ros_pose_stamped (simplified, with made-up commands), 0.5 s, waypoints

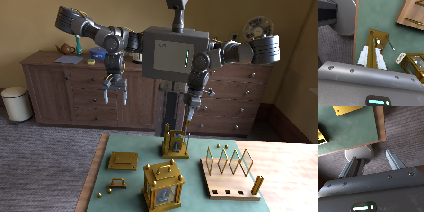R 399 -239 239, 0 0 -100, 20 -98 0, 80. L 381 135 209, 1 -7 -100, 98 21 -1, 18. Base. Camera 1280 122 765, -86 -13 -50, -19 98 7
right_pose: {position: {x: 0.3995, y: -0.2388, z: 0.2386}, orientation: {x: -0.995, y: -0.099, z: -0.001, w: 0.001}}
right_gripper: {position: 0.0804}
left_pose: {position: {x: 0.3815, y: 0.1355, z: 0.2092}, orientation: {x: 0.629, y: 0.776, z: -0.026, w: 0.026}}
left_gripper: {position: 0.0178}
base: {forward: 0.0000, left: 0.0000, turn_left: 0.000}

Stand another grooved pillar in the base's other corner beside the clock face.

right_pose: {position: {x: 0.3993, y: -0.2386, z: 0.2382}, orientation: {x: -0.995, y: -0.099, z: 0.000, w: 0.001}}
left_pose: {position: {x: 0.3814, y: 0.1355, z: 0.1960}, orientation: {x: 0.629, y: 0.776, z: -0.027, w: 0.026}}
left_gripper: {position: 0.0000}
